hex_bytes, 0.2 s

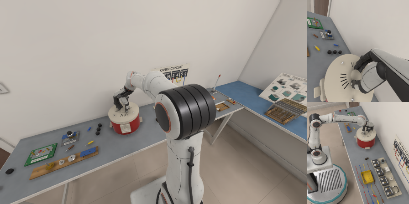R -225 508 576, 1 100 -2, -84 2 54, 40, tips 21 34 177, 34 95 178, 9 95 178, -15 61 80, -31 60 73. Camera 682, 0 61 79, 100 0 0

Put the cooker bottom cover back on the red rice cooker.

7FF8037FE7F57FF800D0D800800800800800800800800800800800800800800800
